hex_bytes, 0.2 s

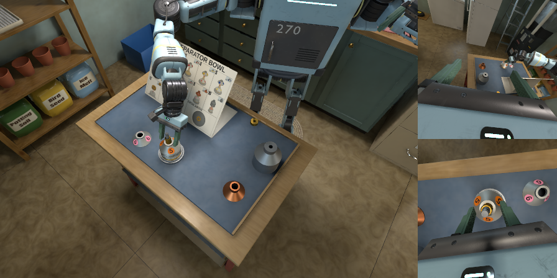R -154 788 530, -19 93 -32, -86 0 51, 55. L 488 382 558, -77 39 -50, -59 -13 80, 110. Base. Camera 903, 0 83 56, 100 0 0

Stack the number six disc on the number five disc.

7CB83F6C680081681F806800800800800800800000800800800
